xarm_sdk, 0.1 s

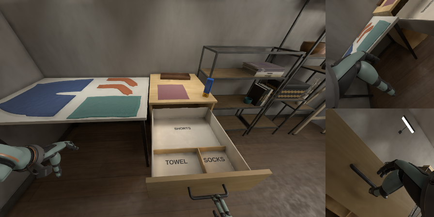R 314 -229 713, 77 0 -64, 64 -1 77, 43, tips 13 11 104, 18 67 106, 3 67 105. L 460 318 853, 0 0 -100, -100 0 0, 81, tips 13 10 103, 18 -89 104, 3 -90 105. Base. Head -5 22. Camera 228 -10 1259, 79 -8 -61, -8 -100 2
right.set_servo_cartesian([313.8, -229.4, 713.4, 130.0, -0.3, 89.7])
right.set_gripper_position(456)
right.move_thumb(12.6, 11.5, 104.3)
right.move_index(18.0, 67.3, 105.6)
right.move_middle(3.3, 67.5, 105.1)
left.set_servo_cartesian([460.3, 317.8, 852.5, 179.9, 0.1, -90.0])
left.set_gripper_position(850)
left.move_thumb(12.7, 10.4, 103.3)
left.move_index(17.8, -89.0, 104.3)
left.move_middle(3.4, -89.5, 105.3)
base.move(0.0, 0.0, 0.0)
head.move(-4.9, 21.9)

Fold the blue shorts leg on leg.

right.set_servo_cartesian([313.9, -229.6, 713.3, 130.0, -0.2, 89.7])
right.set_gripper_position(465)
right.move_thumb(12.5, 10.5, 104.4)
right.move_index(18.0, 67.5, 105.6)
right.move_middle(3.4, 67.6, 105.0)
left.set_servo_cartesian([460.4, 317.6, 852.6, 179.9, 0.1, -90.0])
base.move(-2.0, 15.8, 0.1)
head.move(-4.8, 21.9)
